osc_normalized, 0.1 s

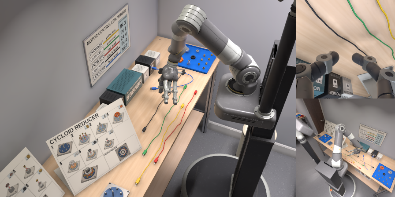R 474 -55 113, 20 29 -94, -58 81 12, 24, tips 0 -25 176, 30 119 162, 0 23 178, -30 124 157. Camera 126 1300 1346, 23 -70 -68, -96 -30 -1

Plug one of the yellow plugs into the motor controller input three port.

[-0.009, 0.150, -0.001, -0.017, 0.013, 0.072, 0.68, 0.000, 0.000, 0.000, 0.000, 0.000, 0.000, 0.000, 0.000, 0.000, 0.000, 0.000, 0.000]
